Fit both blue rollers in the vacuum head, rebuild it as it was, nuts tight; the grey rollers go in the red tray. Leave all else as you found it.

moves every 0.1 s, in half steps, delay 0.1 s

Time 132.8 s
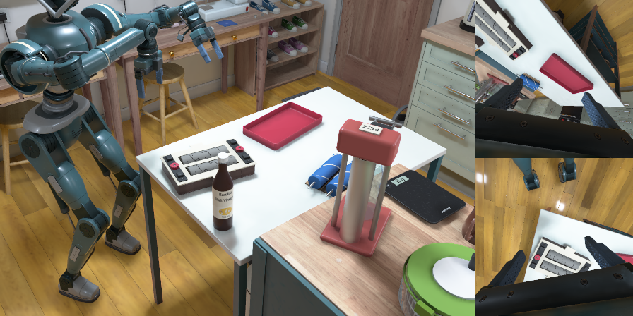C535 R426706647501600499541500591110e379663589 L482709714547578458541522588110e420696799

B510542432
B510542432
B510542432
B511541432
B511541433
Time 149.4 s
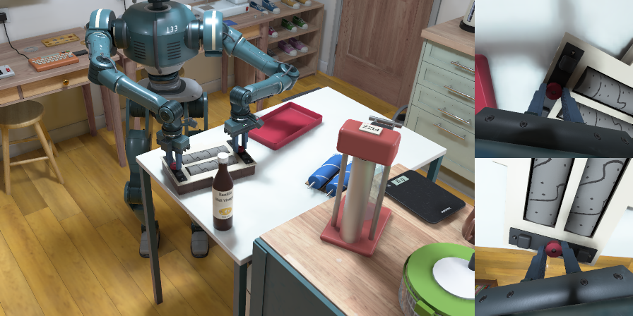C535 R448759606500600500587500451028e386688646 L504760634501600500427501431028e548714694

R500502500500380500500 L499500502500380503500
R500502500500394500500 L497500500500394503500
R500502500500416500500 L498500499499416502500
R500502500500450500500 L498500499499450502500
hold
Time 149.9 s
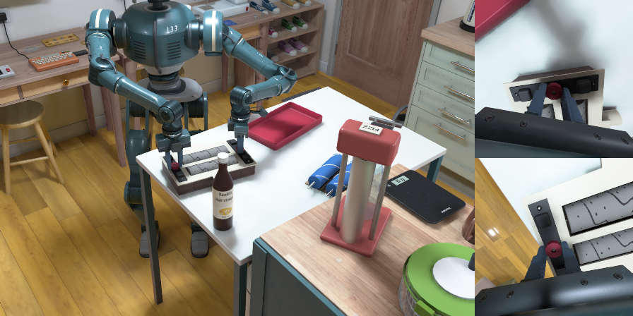C535 R448759606500600499592500540028e385689646 L504760634501600501511501401028e547718694

hold
L498500499499500502500
R500502500501500498511 L498500499499500502511
hold
L500500500
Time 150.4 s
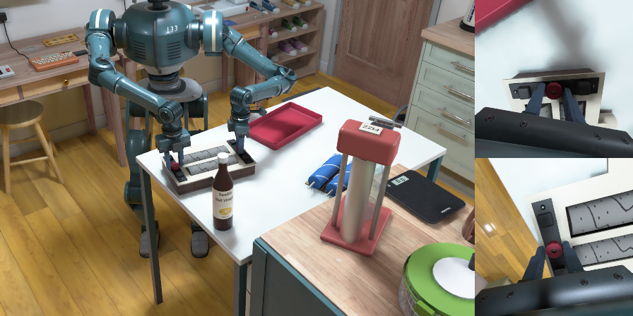C535 R448759606500600500590500543038e385689646 L504760634500600501514501401037e547718694

L502500501500500500500
R502498501499506502500e504490501 L500500500500504500500
R500500500500532500500 L500500500500532500500
R500500500500562500500 L500500500500564500500
R500500500500594500500 L500500500500592500500
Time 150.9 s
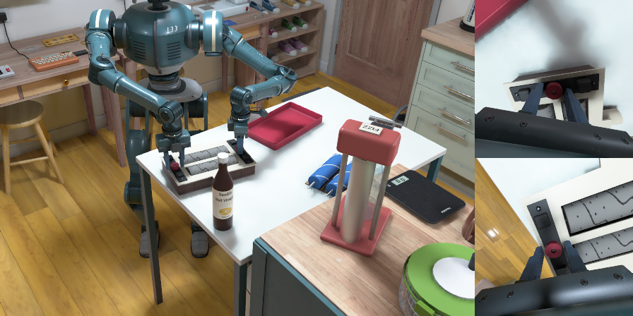C535 R448759606500600500596500528039e386688646 L504760634500600501498501400039e547718694

R500498500500612500500 L500500500500610500500
R500500500500622500500 L502500501500622500500
R500500500500622500500 L500500500499622502500
R500500500500622500500 L500500500499622502500
R500500500500622500500 L500500500500624500500
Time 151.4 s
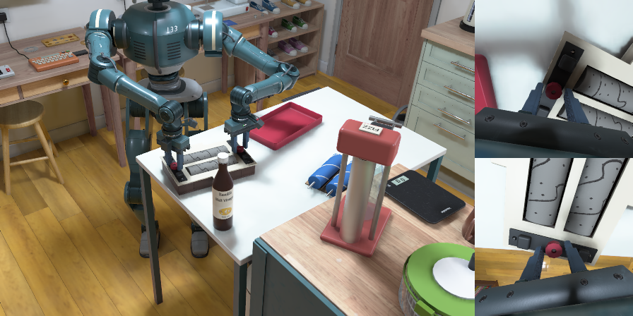C535 R448759606500600499573500432039e386687646 L504760634500600501413500450039e549714694

R500500500500622500500 L500500500500622500500
R500500500500624500500 L500500500499624502500
R500500500500624500500 L500500500499624502500
R500500500500622500500e504488501 L500500500499622502500
R500500500500624500500 L500500500500622500500
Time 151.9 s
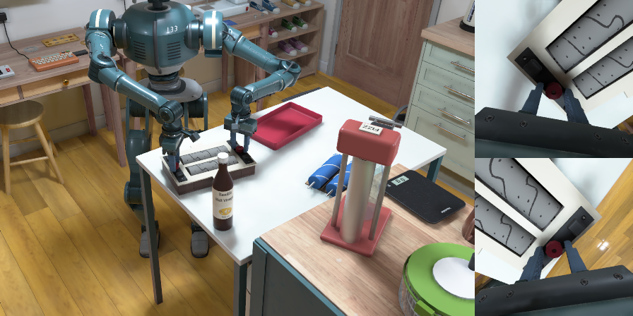C535 R448759606500600500472500404039e386687646 L504760634500600501417500556039e550711693

R500500500500622500500 L500500500500622500500
R500500500501624498500 L500500500499624502500
R500498500500622500500 L500500500499622502500
R500500500500622500500 L500500500499622502500
R500500500500624500500 L500500500500624500500
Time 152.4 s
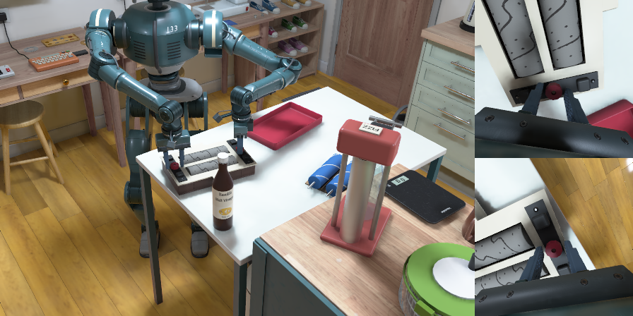C535 R448759606500600500402500482039e387684646 L504760634500600501512499599039e551708693

R500500500500624500500 L500500500500624500500
R500500500500622500500 L500500500499622502500
R500500500500622500500 L502500501499622502500
R500500500501620498500e506484502 L500500500499620502500
R500500500500604500500 L500500500500604500500
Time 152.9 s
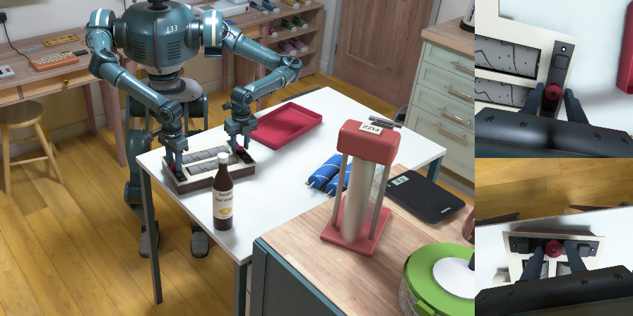C535 R448759606500600499441501581039e387682646 L504760634500600501595500532039e551706693

R500500500500584500461 L500500500500584500461
R500500500500550500500 L500500500500550500500
hold
L500500500
R500500500500494500500 L500500500500494500500
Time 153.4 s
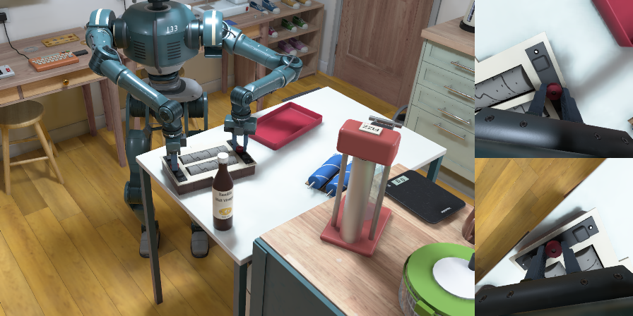C535 R448759606500600499488501599028e389680646 L504760634500600501598500482027e551705692

R500498500500468500500 L500500500500468500500
R500498500500436500500 L500500500500436500500
R500500500500406500500 L500500500500406500500
R500500500500388500500 L500500500501388498500
R500500500500380500500 L500500500501378498500
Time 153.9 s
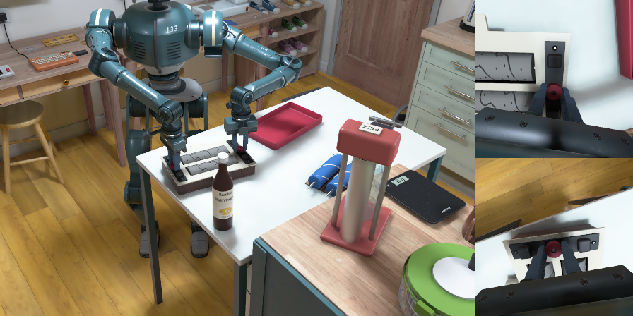C535 R448759606501600499440501580028e388681646 L504760634500600501594500533027e551706693

R500500500500376500500 L500500500501376498500
R500500500499376502500 L500500500501378498500
R500500500499378502500 L500500500503378500500
R500500500500378500500 L500500500503378500500
R500500500498376499500 L500500500503376500500
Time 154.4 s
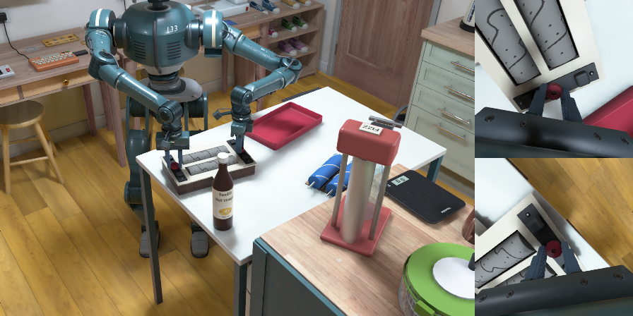C535 R448759606500600500402500482028e387684646 L504760634500600500512500599027e551708693

R500500500497376500500 L500500500503376500500
R500500500497376500500 L500500500503376500500
R500500500498376499500 L500500500503378500500
R500500500498376499500 L500500500504376501500
R500500500498378499500 L500500500503376502500
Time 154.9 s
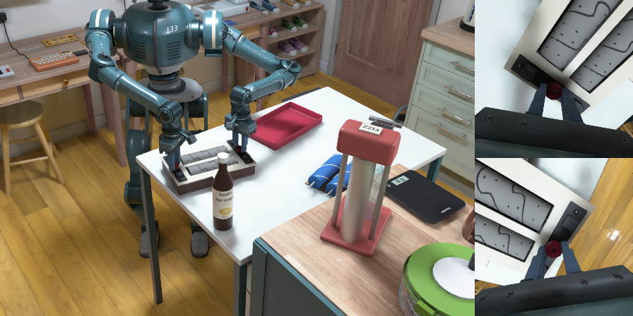C535 R448759606500600500474500403028e386686646 L504760634501600499416501554027e550710693

R500500500498378499500 L500500500503378502500
R500500500498378499500 L500500500503378502500
R500500500498378499500 L499500502503378502500
R500500500498378499500 L499500502502378501500
R500500500498376499500 L499500502502378501500
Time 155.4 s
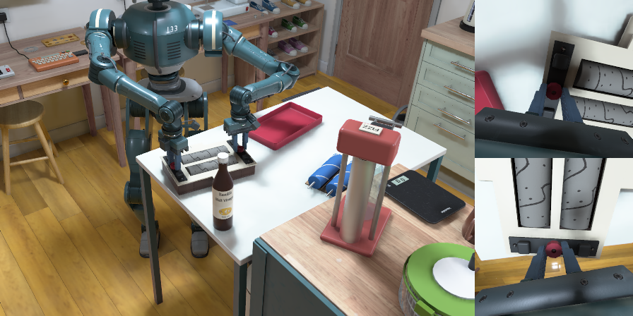C535 R448759606500600500574500433028e386688646 L504760634501600500414501449027e549713694

R500500500498376499500 L500500500500376503500
R500500500500382497500 L500500500500380503500
R500500500500396497500 L500500500500394503500
R500500500500416497500 L500500500499416502500
R500500500501450498500 L500500500499452502500
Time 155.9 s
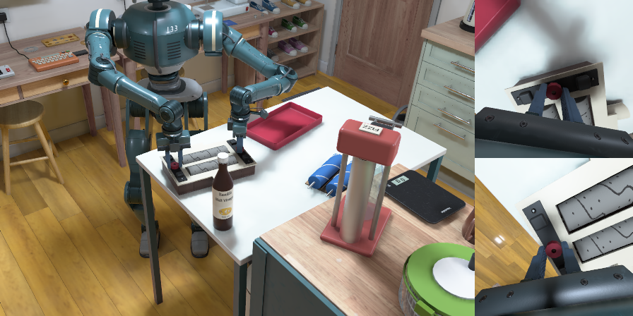C535 R448758606500600499596501529028e386689646 L504760634501600501500501400027e547717694

hold
L498500499499498502500
hold
R500500500501500498511 L500500500499500502512
hold
hold
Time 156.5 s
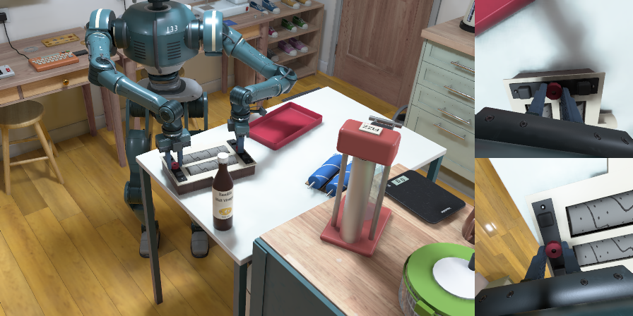C535 R448758606500600499590501543032e385689646 L504760634501600501514501401029e547718694

hold
R502500501500506500500 L498500499500506500500
R500500500500532500500 L498500499500532500500
R500500500500564500500 L500500500500564500500
R500500500500592500500e503490500 L502500501500592500500
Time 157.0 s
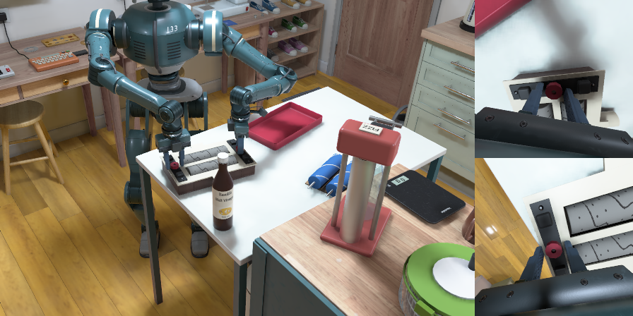C535 R448759606500600500594500534039e385689646 L504760634500600501505501400039e547718694

R500500500500610500500 L500500500499610502500
R500498500500620500500 L500500500499620502500
R500500500500622500500 L500500500499622502500
R500500500500624500500 L500500500500622500500
R500500500500624500500 L500500500500622500500
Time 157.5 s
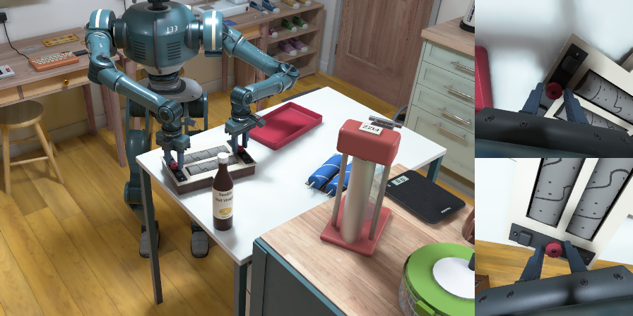C535 R448758606500600500581500441039e386687646 L504760634500600501420500441039e549714694

R500500500500624500500 L500500500499624502500
R500500500500622500500 L500500500499622502500
R500500500500622500500 L500500500499622502500
R500500500500622500500 L500498500499622502500
R500500500500622500500 L500500500499622502500
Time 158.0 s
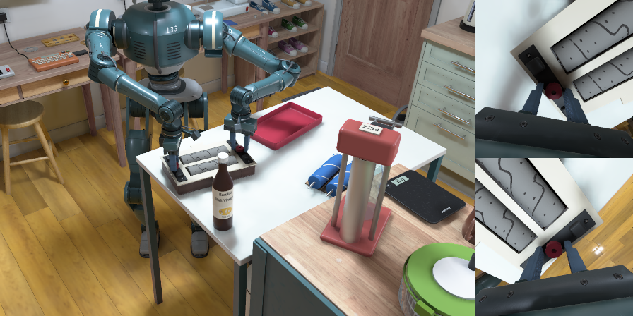C535 R448758606500600500483500402039e386686646 L504760634500600501411499546039e550711693

R500500500500622500500e503486500 L500500500497622500500
R500500500500622500500 L500500500498622499500
R500500500500622500500 L500500500500622500500
R500500500500624500500 L500500500500624500500
R500500500500622500500 L500500500499622502500
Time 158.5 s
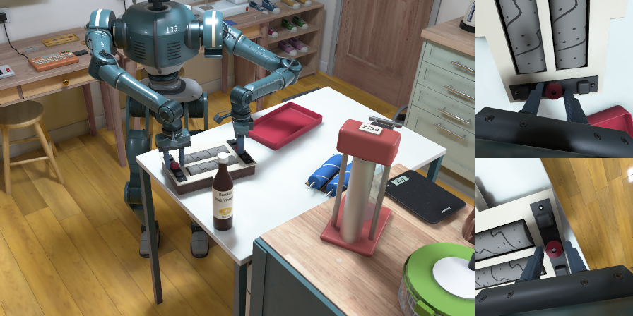C535 R448759606500600500404500472039e387684646 L504760634500600501502499600039e550708693

R502500501500622500500 L500500500499622502500
R501500498500622500500 L500500500500622500500
R501498498501624498500 L500500500500624500500
R498498499500620500500 L500500500499620502500
R499500502500604500500 L500500500499604502500
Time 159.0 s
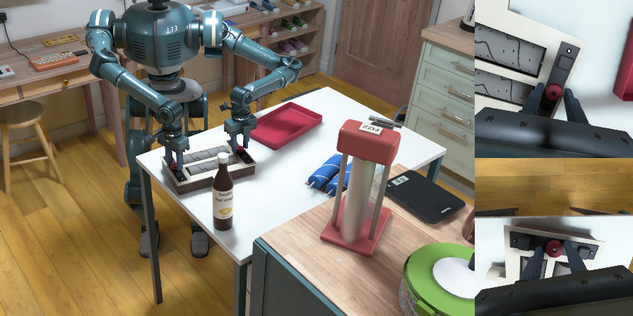C535 R448758606500600500433501574039e388682646 L504760634500600501591499542039e551706692

R502500501500584500461 L502500501500584500461
R500500500500548500500 L500500500500548500500
R498500499500518500500 L500500500500518500500
hold
R498500499500494500500 L500500500500494500500
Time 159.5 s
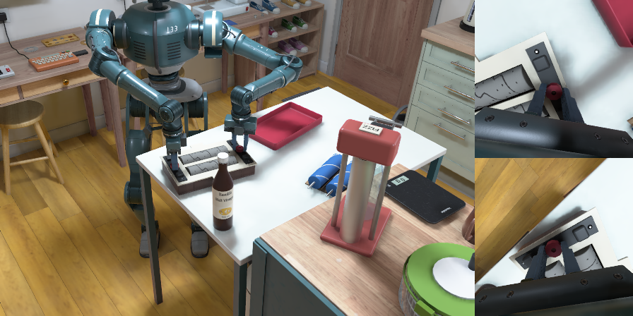C535 R448758606500600499487501599027e388681646 L504760634500600501598500483028e551705692

R498500499500468500500 L500500500500468500500
R498500499500436500500 L500500500500436500500
R498500499500408500500 L500500500501406498500
R498500499500390500500 L500500500501390498500
R498500499500378500500 L500500500501380498500
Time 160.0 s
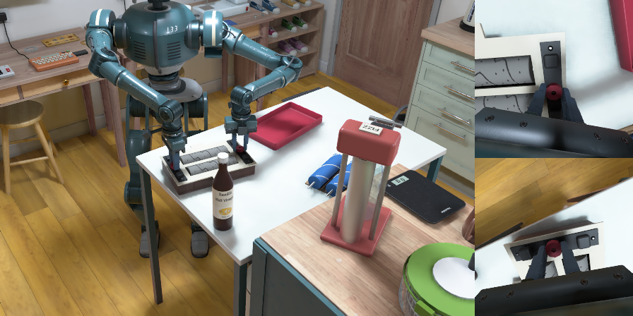C535 R448758606500600499449501586027e388682646 L504760634500600501597500524028e551706693

R498500499500378500500 L500498500501378498500
R500500497499376502500 L500498500503376500500
R500500497499376502500 L500498500503376500500
R501500498499376502500 L502498501503376500500
R500500500498376499500e498500499 L502498501503376500500e498504499
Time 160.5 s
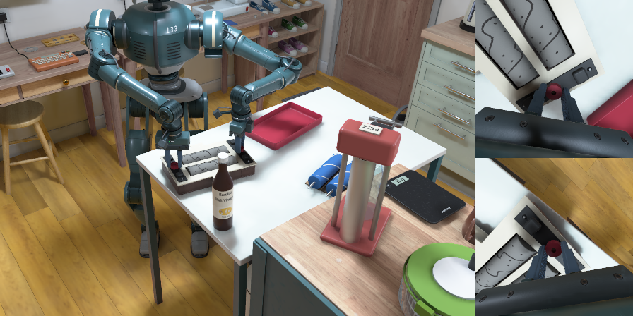C535 R448758606500600500400500493027e387684646 L504760634500600500523500597028e551708693

R500500500498378499500 L502498501504378501500
R500500500497376500500 L502498501504376501500
R500500500498378499500 L502498501504376501500
R502500501498378499500 L500498503503378502500
R502500501498378499500 L499498502503378502500
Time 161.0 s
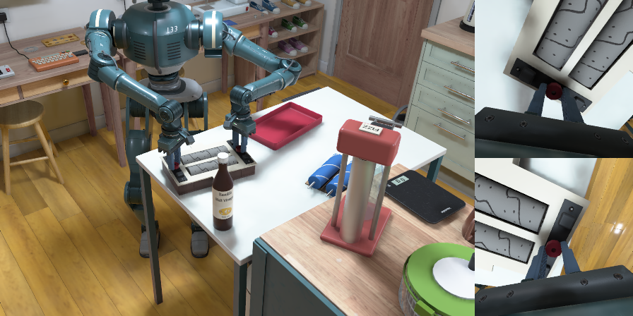C535 R448758606500600500463500407027e386685646 L504760634501600499422501563028e550710693

R502500501498376499500 L499498502503376502500
R500500500498376499500 L499498502503376502500
R502500501498376499500 L499498502502378504500
R502500501498376499500 L499498502500378503500
R502500501498376499500 L497498500500378503500
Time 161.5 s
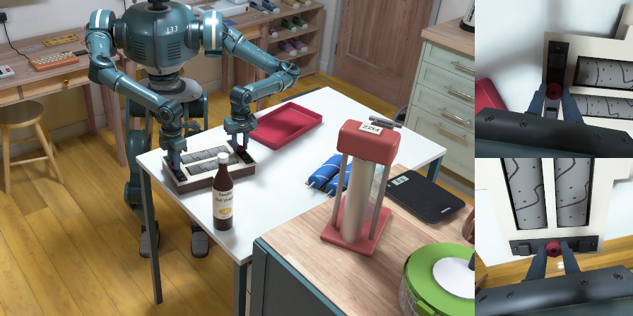C535 R448758606500600500567500426027e386687646 L504760634501600500409501459028e549713693

R500500500500376500500 L498498499500376503500
R500500500500380500500 L498500499502380501500
R500500500500396500500 L498500499500396500500
R499498502500416500500 L498500499500416500500
R499496502500452500500 L497496500500452500500
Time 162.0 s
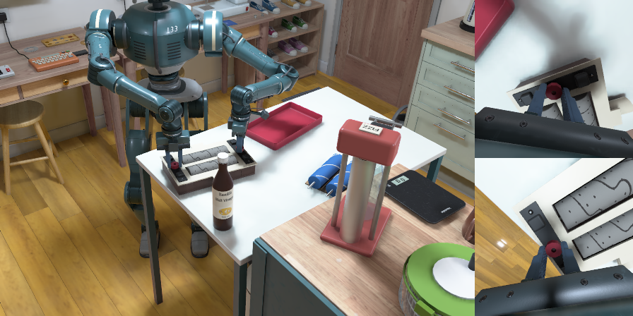C535 R448758606501600499597500523027e385689645 L504759634500600501492501400028e548716694

R499492502 L497492500500482500500
hold
hold
hold
R500486500 L498486499
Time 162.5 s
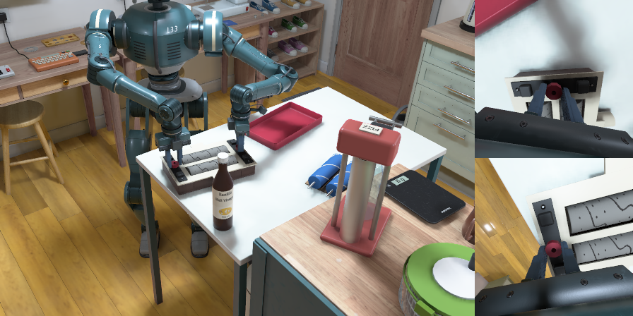C535 R448757606501600499590500543027e385688645 L504758634500600501515501401028e547716694

R499474504 L503476500500502500500
R503472527500506500500 L521474505500508500500e516470509
R508478557500512500500 L544480511500516500500e528460527
R514486591502520501500e478470497 L574486516500526500500e539446549
R518496613502526501500 L598494520500532500500
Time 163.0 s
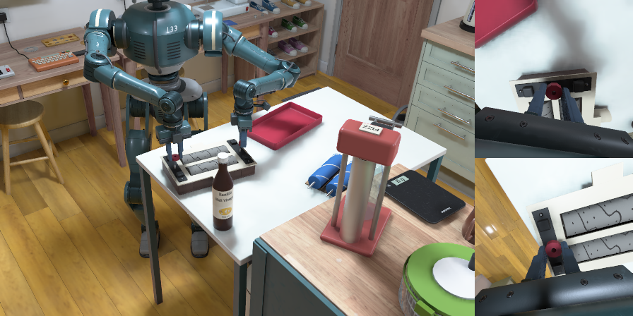C535 R449752612501600499592500539027e382684645 L508754635500600501509501400028e550711696

R520498624502528501500 L611496522500536500500
R519498629500530500500 L615500525498538499500
R519500629501530498500 L608512520498538499500
R519502626503528500500 L595528518498534499500
R519508622503528500500 L567556513500524500500
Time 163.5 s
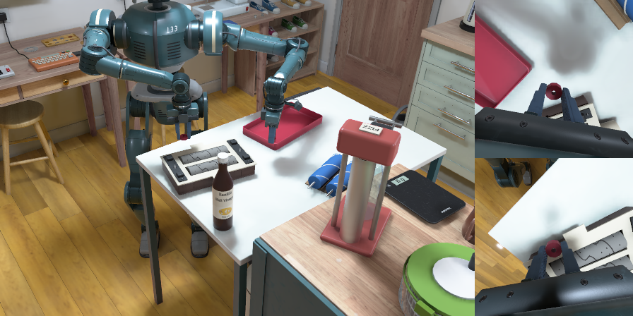C535 R453751644501600499599500514027e380678645 L536754640500600501476501403028e559694712

R516522612502526501500 L539576508500512500500
R513552582500520500500 L515570503501506498500
R507576552500512500500 L504546501
R503572524 L500522497498500499500
R500552507
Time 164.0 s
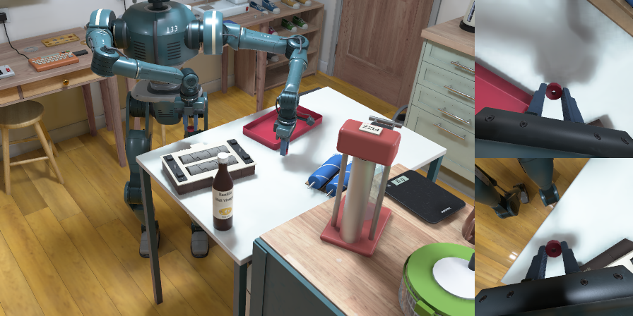C535 R457762669500600499600500495027e390682647 L546769642500600501464501407028e559694713

R500526500
hold
hold
hold
R498510499 L499510502
R498520499502502501500 L500520503
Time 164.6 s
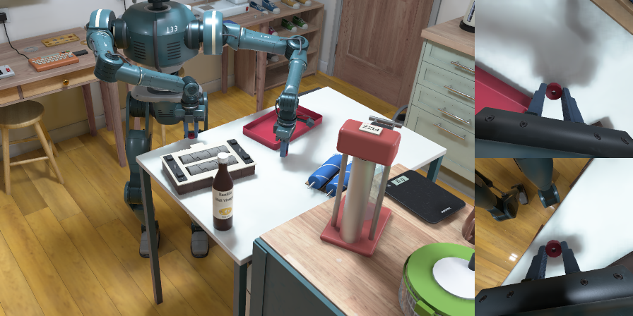C535 R457769670500600499600500495027e391686647 L546770642500600501465501406028e559694713

R500526500 L502526501
R500522500501500498500 L501522498
R500514500 L500514500
hold
hold
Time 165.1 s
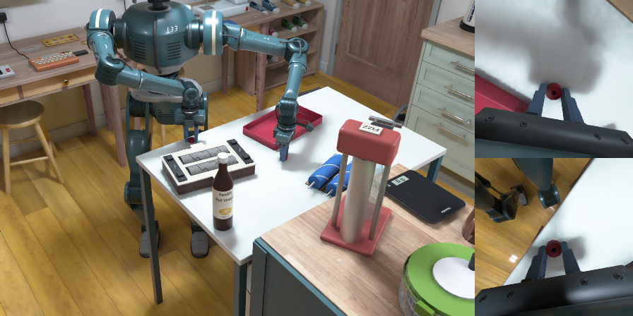C535 R457773670501600500600499494027e392689647 L546775642500600501465501406028e559696713

R500502500500500500517 L500502500500500500516
hold
hold
hold
R500492500 L500490500
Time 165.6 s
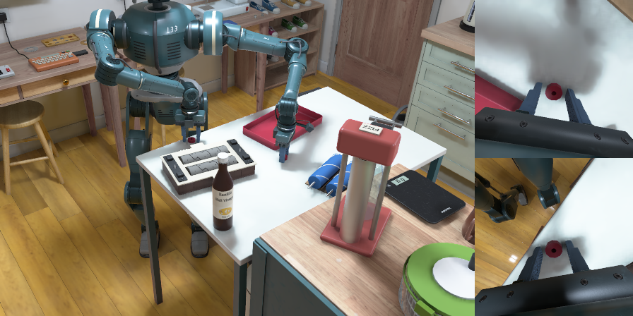C535 R457774670501600500600499494044e392689647 L546775643500600501465501406044e559696713

R501480498 L500476500
R500458497e500468497 L500452500
R498434499 L500426500
R499414494500498500500 L491406499502504501500
R498400486500496500500 L480396498502512501500
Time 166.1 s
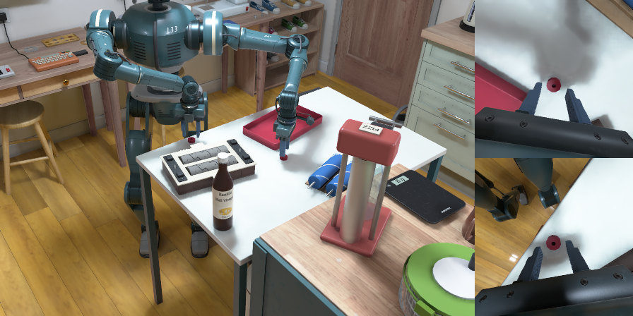C535 R457765669501600500600499494044e391683647 L546766642500600500465500406044e559692714

R495408462500492500500 L453412491500526500500
R490436431500484500500 L420446485500542500500
R486466402502478501500 L393476478502556501500
R483488385500474500500 L378494475502562501500
R483500382500474500500 L380504476500562500500
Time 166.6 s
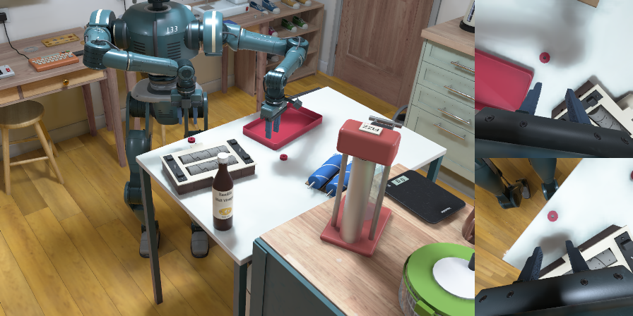C535 R455746656501600500600499505044e382674645 L530747639500600501440501420044e558696709

R483502382499472502500 L387510476500560500500
R483502382499472502500 L412516482500546500500e468534441
R482502380498472499500 L444524490499528502500e481512467
R482504384498472499500 L475522494499514502500
R485510394498474499500 L491514499
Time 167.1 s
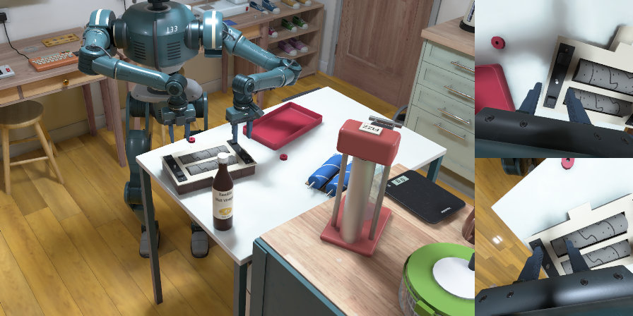C535 R450746624500600501596500529044e379679644 L505750634501600500411501455044e550710693

R490518414497480500500
R493524451497488500500
R498522479
R500512493500496500500
R501502498500498500500
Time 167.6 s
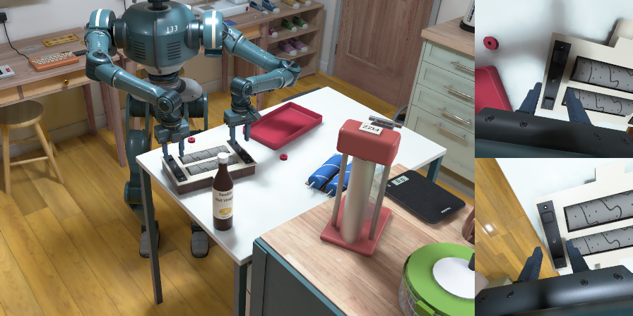C535 R448750606500600500590500543044e384684645 L504752634500600500410500457044e550710693

hold
hold
R502510501 L501510498
R502522501497502500500 L504522498501500498500
R500534503 L504536498
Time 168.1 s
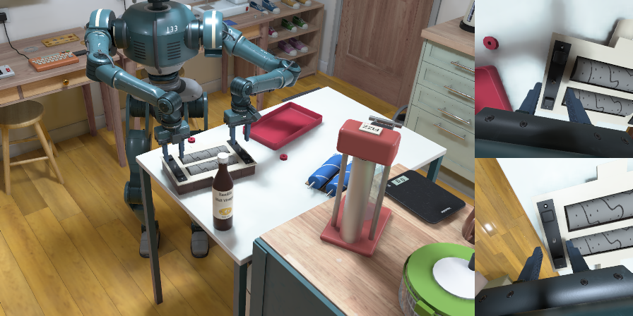C535 R448751606500600500590500544044e384685645 L504752634500600500410500457044e550710693

R500540503 L501542498
R502538501 L501538498
R502528501 L500528500
R500514500 L500516500
hold
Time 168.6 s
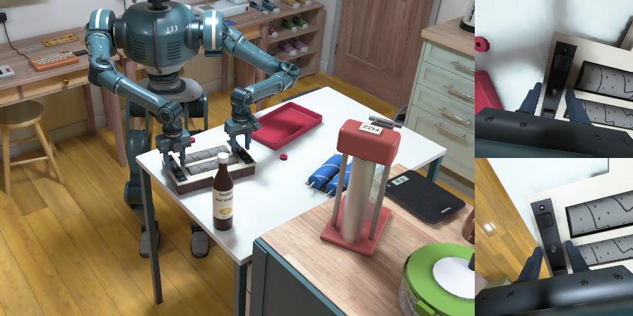C535 R448760606500600499590500543044e385690646 L504762634500600501410501457044e549713694

hold
R500500500500500500460 L500500500500500500460
R500500500500500500460 L500500500500500500460
R500502500500500500461 L500500500500500500461
hold
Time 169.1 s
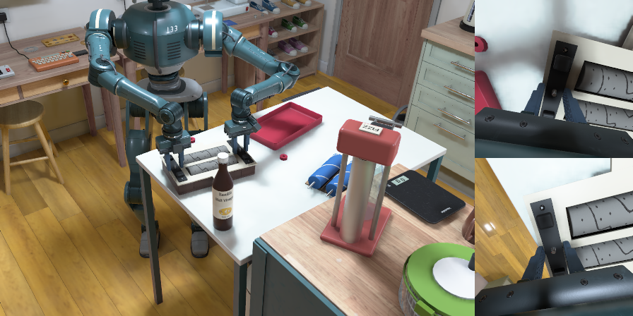C535 R448760606500600499590500543032e385690646 L504762634500600501410501457032e549713694

hold
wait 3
R500488500 L500488500
R500472500 L500474500
R499462502500502500500 L502462501500498500500
R497462510500508500500 L509462504500494500500
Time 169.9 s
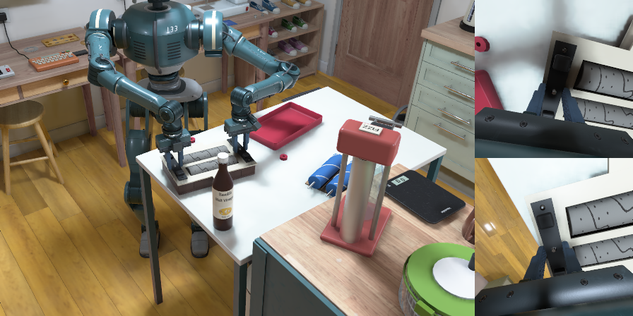C535 R448758606500600499590500543030e385688645 L504760634500600501410501457030e549713694

R493470534500530500500 L534470511500480500500
R486482558500552500500 L561484518500466500500
R482492578502566501500 L579504527500456500500
R480496587503574500500 L584526527500452500500
R478500590501578498500e460470498 L562556519500464500500
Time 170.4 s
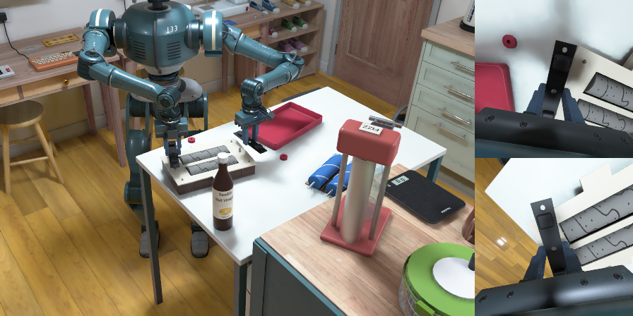C535 R445752618500600499599500512030e376682644 L516754637500600501421501438030e554705701

R478502590500580500500e466472500 L536576511501480498500
R478512587502578501500e476486500 L515568503500492497500
R481526582503572500500e486498500 L504548501
R484556560503554500500 L500524500
R492578536500532500500 L500508500500500500500
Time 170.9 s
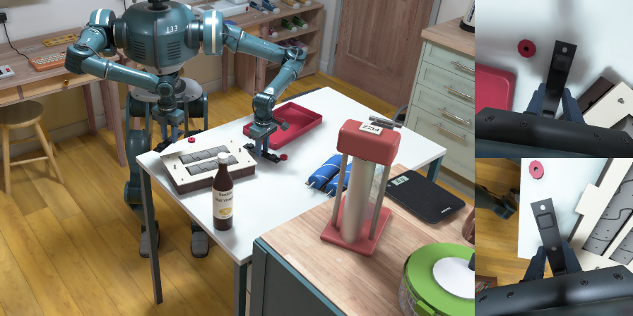C535 R440754640500600499584500446030e368677644 L525770640501600501434501425030e556703707

R497572518500514500500
R501548506
R500524500
R500508500
hold
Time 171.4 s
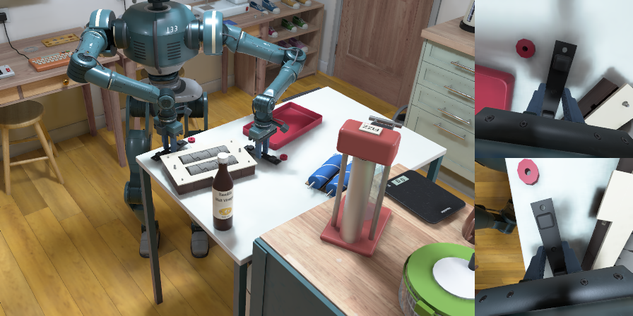C535 R439769645500600499575500434030e370685643 L525771640501600501434501425030e556704707

hold
hold
R500510497 L500510500
R500520497500502500500 L500520500499500502500
R498524499 L500526500
R500520500 L500522497
